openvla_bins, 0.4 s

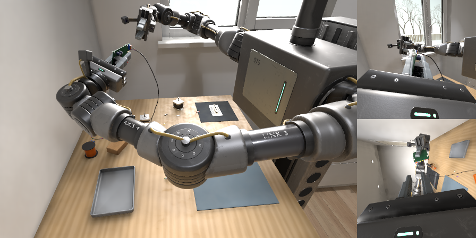R -141 -312 751, -4 66 -75, -28 71 64, 24. L -166 -194 629, 40 -73 56, 89 45 -6, 17. Base. Camera 1367, 0 -82 -57

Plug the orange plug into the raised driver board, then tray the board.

127 114 143 128 128 128 57 128 128 128 128 128 128 0 128 128 128
